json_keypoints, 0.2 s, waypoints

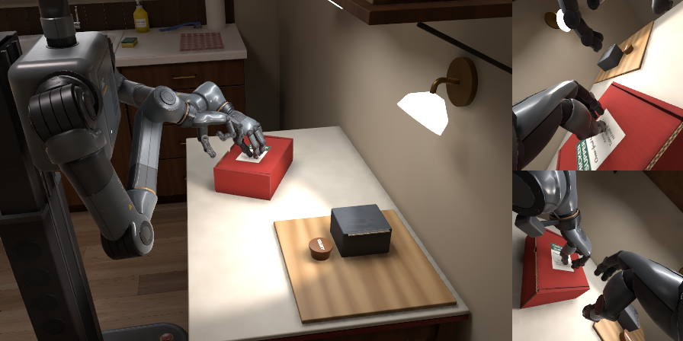R 393 76 188, 34 -4 -94, 89 35 30, 62, tips 17 7 123, 27 86 124, 6 86 124, -13 41 67. L 485 176 105, 31 -6 -95, -69 67 -27, 11, tips 16 -34 124, 25 -61 125, 6 -61 125, -13 -40 67. Base. Camera 311 -1103 770, 12 86 -49, 99 -16 -3
{"right": {"points": [352.6, 80.5, 301.2, 356.5, 62.1, 175.8, 429.6, 90.5, 200.9], "thumb": [17.1, 7.1, 123.3], "index": [27.2, 86.1, 124.4], "middle": [5.6, 85.9, 124.5], "ring": [-13.1, 40.5, 66.8]}, "left": {"points": [447.9, 183.7, 218.5, 473.9, 186.6, 100.4, 495.3, 165.9, 108.6], "thumb": [16.4, -33.7, 123.5], "index": [24.8, -61.0, 124.7], "middle": [5.6, -61.1, 124.9], "ring": [-13.1, -40.2, 66.8]}, "base": [0.0, 0.0, 0.000]}

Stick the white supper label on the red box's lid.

{"right": {"points": [354.8, 80.0, 301.2, 358.4, 61.5, 175.6, 431.9, 90.1, 200.8], "thumb": [17.3, 6.8, 123.3], "index": [27.6, 86.3, 124.4], "middle": [5.6, 86.2, 124.5], "ring": [-13.2, 40.5, 66.9]}, "left": {"points": [449.0, 184.6, 211.4, 472.5, 189.1, 92.4, 497.6, 164.9, 102.0], "thumb": [19.0, -27.8, 125.4], "index": [25.0, -60.6, 124.2], "middle": [5.6, -61.7, 124.1], "ring": [-13.1, -40.2, 67.1]}, "base": [0.1, 0.0, 0.000]}
